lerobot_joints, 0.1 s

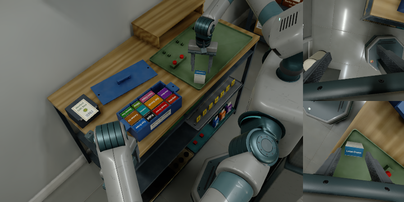R joints 102 56 -106 140 -90 81 -20, 406 -249 97, -1 0 -100, 97 23 -1, 68. L joints 117 82 -89 126 -70 110 -127, 391 449 272, 0 0 -100, 9 -100 0, 128. Torso joints 648. Base. Camera 116 669 1087, 34 -51 -79, -88 -47 -8
{"right_j1.pos": 101.5, "right_j2.pos": 55.7, "right_j3.pos": -105.7, "right_j4.pos": 139.8, "right_j5.pos": -90.1, "right_j6.pos": 81.2, "right_j7.pos": -20.1, "right_grip.pos": 53, "left_j1.pos": 116.9, "left_j2.pos": 81.6, "left_j3.pos": -88.9, "left_j4.pos": 125.7, "left_j5.pos": -70.0, "left_j6.pos": 109.8, "left_j7.pos": -127.5, "left_grip.pos": 100, "t1.pos": 648.2, "forward.pos": 0.0, "left.pos": 0.0, "turn_left.pos": 0.0}

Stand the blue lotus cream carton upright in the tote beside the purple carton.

{"right_j1.pos": 99.9, "right_j2.pos": 55.6, "right_j3.pos": -106.4, "right_j4.pos": 140.1, "right_j5.pos": -92.9, "right_j6.pos": 80.4, "right_j7.pos": -19.4, "right_grip.pos": 52, "left_j1.pos": 116.9, "left_j2.pos": 81.6, "left_j3.pos": -88.9, "left_j4.pos": 125.7, "left_j5.pos": -70.0, "left_j6.pos": 109.8, "left_j7.pos": -127.5, "left_grip.pos": 100, "t1.pos": 648.2, "forward.pos": 0.1, "left.pos": 0.1, "turn_left.pos": 0.0}
